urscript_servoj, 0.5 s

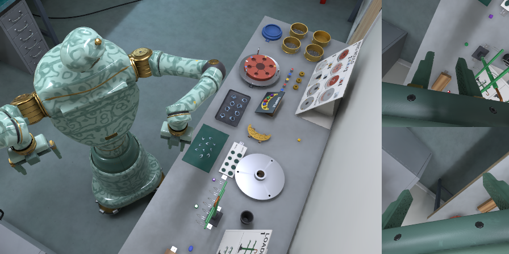R joints 130 59 -80 121 -113 147 -169, 321 -258 449, 0 0 -100, 0 100 0, 110. L joints 111 45 -83 106 148 -123 64, 447 188 358, 2 -8 -100, 67 74 -5, 35. Torso joints 347. Base. Camera 969 -59 1454, -45 26 -86, 50 87 1
servoj([2.2626, 1.0355, -1.3942, 2.1062, -1.9709, 2.5713, -2.9521]) # right
rq_move(0) # right
servoj([1.9350, 0.7842, -1.4429, 1.8517, 2.5908, -2.1400, 1.1226]) # left
rq_move(174) # left
set_torso([0.347])
set_base([0.000, 0.000, 0.0000])

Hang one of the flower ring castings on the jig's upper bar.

servoj([2.2741, 1.0324, -1.3968, 2.1010, -1.9728, 2.5813, -2.9597]) # right
servoj([1.5649, 1.1496, -1.2146, 1.9658, 2.5296, -2.2228, 0.2811]) # left
set_torso([0.344])
set_base([0.000, 0.000, -0.0003])
